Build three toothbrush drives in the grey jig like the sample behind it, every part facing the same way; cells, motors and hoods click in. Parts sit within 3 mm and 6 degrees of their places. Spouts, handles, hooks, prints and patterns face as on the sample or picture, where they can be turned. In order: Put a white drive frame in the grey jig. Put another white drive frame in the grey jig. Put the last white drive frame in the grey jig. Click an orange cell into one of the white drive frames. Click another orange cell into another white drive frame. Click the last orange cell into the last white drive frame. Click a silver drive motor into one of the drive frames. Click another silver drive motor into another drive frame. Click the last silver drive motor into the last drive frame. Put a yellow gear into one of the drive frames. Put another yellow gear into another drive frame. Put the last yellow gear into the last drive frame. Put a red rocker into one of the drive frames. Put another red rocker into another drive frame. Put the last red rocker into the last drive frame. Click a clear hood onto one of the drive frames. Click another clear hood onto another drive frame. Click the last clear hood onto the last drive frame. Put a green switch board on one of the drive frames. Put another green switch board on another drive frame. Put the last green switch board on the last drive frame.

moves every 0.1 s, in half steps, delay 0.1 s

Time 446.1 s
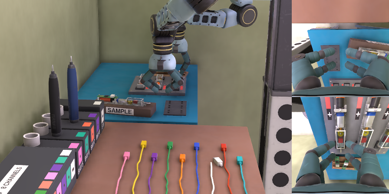C518 R528620717502599513401500510022t518481631i519519631m481519631r481481631e595568743 L511615619500600500401500512021t518518609i519481609m481482609r481518609e532528552

Rt500504500i500495500m500495500r500506500
Rt500504500i500495500m500495500r500506500
Rt500504500i500495500m500495500r500506500
Rt500504500i500495500m500495500r500506500
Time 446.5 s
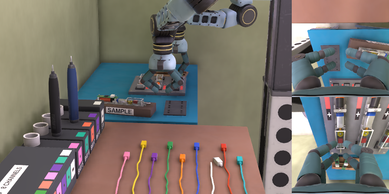C518 R528620717502599513401500510012t518486631i519514631m481513631r481488632e595568743 L511615619500600500401500512021t518518609i519481609m481482609r481518609e532528552

Rt500504500i500495500m500495500r500506500
Rt500504500i500495500m500495500
Rt500504500i500495500m500495500
Rt500504500
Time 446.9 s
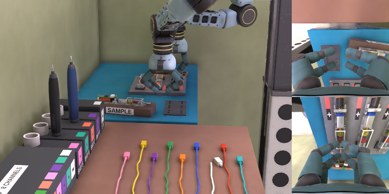C518 R528620717502599513401500510001t518491631i519508631m481508631r481494632e595568743 L511615619500600500401500512021t518518609i519481609m481482609r481518609e532528552

Rt500501500i500499500m500497499r500503499
Rt500506497i500490495m500488494r500512494
Rt500503498i500494497m500492496r500508496
R502504500t500505498i500492496m500490496r500510495
R502506500t500503499i500495498m500493497r500507497
R502510500t500502499m500494497r500506497
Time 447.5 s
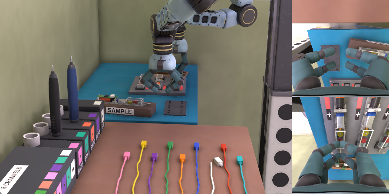C518 R528620717502599513401500510000t518493631i519505631m481506632r481494632e595568743 L511615619500600500401500512021t518518609i519481609m481482609r481518609e532528552

R500516500
R502522500i500496498
R502526500t500511495i500484491m500482490r500518490
R502528502t500519490i500473482m500471481r500530480
